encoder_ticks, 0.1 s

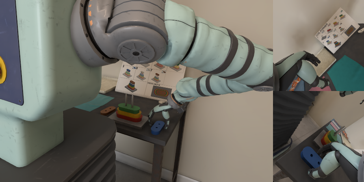R joints 56 63 -77 99 119 -45 -49, 416 -181 18, 0 0 -100, 1 100 0, 48, tips 13 9 104, 18 70 106, 3 70 105. L joints 43 68 -4 125 110 -126 89, 450 302 331, 0 -1 -100, -100 0 0, 52, tips 13 -7 104, 18 -72 106, 4 -72 105. Torso joints 265. Base. Camera -226 -372 407, 85 40 -34, 44 -90 3
2685,2762,1166,3174,3397,1532,1487,48,13,9,104,18,70,106,3,70,105,2536,2818,2007,3470,3294,613,3065,52,13,-7,104,18,-72,106,4,-72,105,265,0,0,2048

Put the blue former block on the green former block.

2681,2758,1166,3169,3394,1535,1484,48,13,9,104,18,69,106,3,70,105,2536,2818,2007,3470,3294,613,3065,52,13,-7,105,18,-72,106,4,-72,105,265,0,0,2048
